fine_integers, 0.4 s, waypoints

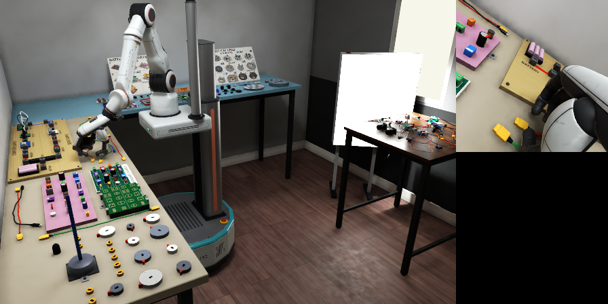R 490 264 868, 10 -1 -99, 99 -11 10, 14, tips 24 42 155, 24 92 156, 9 61 105, -14 57 94, -30 56 84. Base. Camera 618 1889 1516, -41 -83 -39, -89 45 -2
49029,26446,86843,22801,20486,1071,1370,2411,4151,15500,2448,9166,15635,893,6137,10550,-1380,5712,9353,-3050,5573,8433,0,0,0

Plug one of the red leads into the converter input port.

49105,26598,84974,22749,20428,1008,1327,2414,4156,15499,2445,9133,15619,878,6170,10508,-1383,5720,9368,-2981,5581,8397,7,10,0
